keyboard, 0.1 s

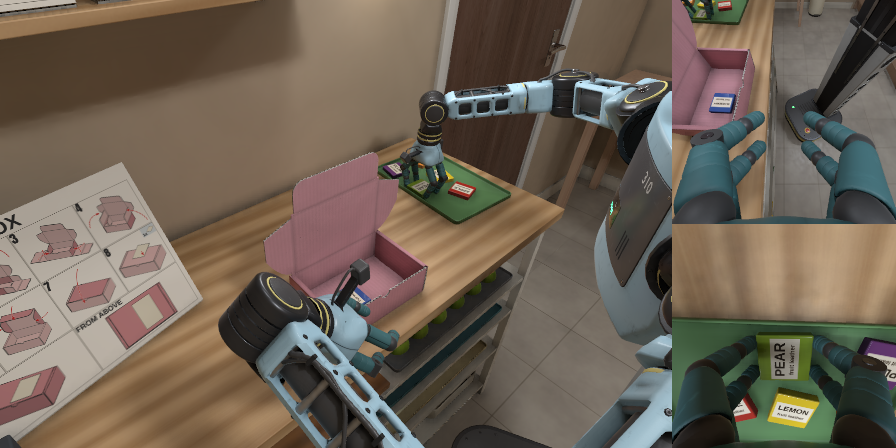R 238 640 1000, 0 100 0, -62 0 79, 55, tips 19 -34 131, 19 36 131, -19 36 131, -19 -35 131. L 51 494 388, 54 70 46, 65 0 -76, 40, tips 19 28 131, 19 -28 131, -19 -28 131, -19 28 131. Base. Camera 659, 0 61 79, 100 -1 0

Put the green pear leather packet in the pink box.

R> x16 thumb 0 2 -1 index 0 -3 -1 middle 0 -3 -1 ring 0 3 -1
